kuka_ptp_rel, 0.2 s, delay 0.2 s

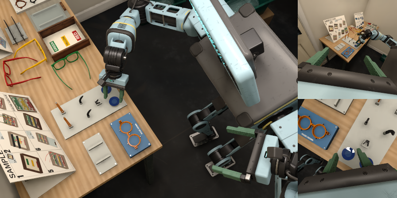R joints 98 59 -61 116 -101 78 4, 521 -238 55, 28 30 -91, 75 -66 1, 58. L joints 109 54 0 138 107 -94 32, 337 212 398, 59 -68 -42, -77 -63 -6, 110. Torso joints 320. Base. Camera 592 323 1122, -17 -41 -90, -90 43 -2

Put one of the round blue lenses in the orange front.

R: PTP_REL {A1 -0.40, A2 -0.01, A3 -0.01, A4 -0.20, A5 -0.06, A6 -0.56, A7 -0.20}
